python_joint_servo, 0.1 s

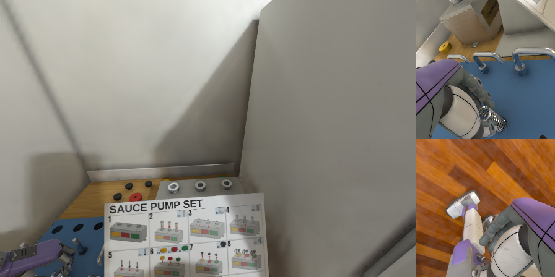R joints -11 29 -46 51 7 22 -152, -28 -214 491, 75 43 -51, -60 12 -79, 30, tips 15 25 124, 21 69 125, 4 69 126, -12 70 122. L joints 103 115 -117 111 123 -27 -66, 262 462 843, 0 0 -100, -88 48 0, 13, tips 15 -34 124, 23 -62 125, 5 -62 124, -10 -41 62. Torso joints 440. Base. Camera 173 18 1354, 88 17 -45, 20 -98 0
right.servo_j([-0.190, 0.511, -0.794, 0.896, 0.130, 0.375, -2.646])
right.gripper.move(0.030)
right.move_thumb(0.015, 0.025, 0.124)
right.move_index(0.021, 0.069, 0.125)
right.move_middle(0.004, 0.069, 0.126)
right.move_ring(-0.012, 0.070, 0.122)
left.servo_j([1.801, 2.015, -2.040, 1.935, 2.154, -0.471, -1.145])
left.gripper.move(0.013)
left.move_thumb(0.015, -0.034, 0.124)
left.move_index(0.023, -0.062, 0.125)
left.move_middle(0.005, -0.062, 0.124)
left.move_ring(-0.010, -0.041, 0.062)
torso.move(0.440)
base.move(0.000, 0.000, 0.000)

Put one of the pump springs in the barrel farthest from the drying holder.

left.servo_j([1.744, 2.052, -1.888, 1.987, 2.116, -0.548, -1.051])
left.gripper.move(0.000)
left.move_thumb(0.018, -0.056, 0.116)
left.move_index(0.021, -0.050, 0.121)
left.move_middle(0.006, -0.051, 0.120)
left.move_ring(-0.010, -0.041, 0.059)
